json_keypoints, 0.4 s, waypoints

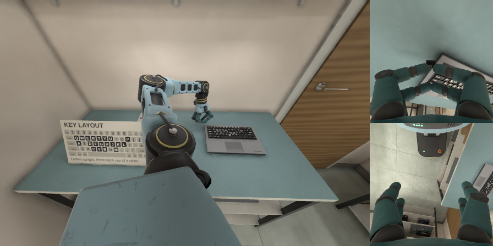R 285 -6 1236, 0 0 -100, 0 100 0, 112, tips 19 -66 131, 19 66 131, -19 66 131, -19 -66 131. L 302 610 857, 6 -26 -96, 98 21 0, 5, tips 19 10 110, 19 -11 110, -19 -6 108, -19 6 108. Base. Head 77 42. Camera 70 84 1375, 16 72 -68, 98 -22 0
{"right": {"points": [285.6, -6.0, 1355.7, 285.4, -72.1, 1235.8, 285.3, 59.6, 1235.5], "thumb": [18.6, -65.8, 131.2], "index": [18.6, 65.7, 131.2], "middle": [-18.6, 65.7, 131.2], "ring": [-18.6, -65.7, 131.2]}, "left": {"points": [295.0, 641.1, 972.8, 314.2, 612.2, 857.3, 289.7, 606.9, 857.2], "thumb": [18.6, 9.8, 109.8], "index": [18.6, -11.4, 110.5], "middle": [-18.6, -6.2, 107.9], "ring": [-18.6, 6.4, 107.9]}, "base": [0.0, 0.0, 0.000], "head": [1.350, 0.740]}

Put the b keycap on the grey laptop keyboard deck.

{"right": {"points": [285.5, -6.1, 1355.6, 285.3, -72.1, 1235.7, 285.1, 59.6, 1235.6]}, "left": {"points": [373.7, 581.2, 972.6, 358.2, 550.3, 857.3, 343.5, 564.3, 857.3], "thumb": [18.5, 6.0, 107.4], "index": [18.6, -4.7, 106.3], "middle": [-18.6, -3.7, 106.2], "ring": [-18.6, 3.9, 106.3]}, "base": [0.0, 0.1, 0.000], "head": [1.348, 0.740]}
